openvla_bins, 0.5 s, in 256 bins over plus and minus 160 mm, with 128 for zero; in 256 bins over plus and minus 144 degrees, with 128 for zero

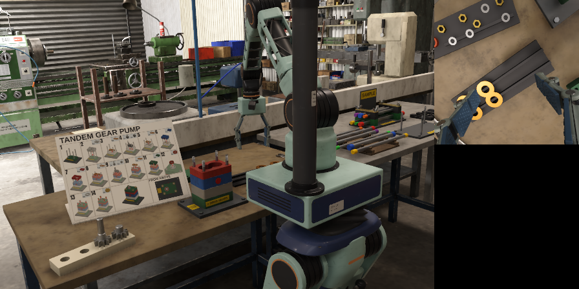R 139 -3 1659, 5 96 27, -98 11 -19, 98. Base. Camera 608, -5 -96 -27

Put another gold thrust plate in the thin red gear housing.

165 158 185 127 113 124 180 128 128 128
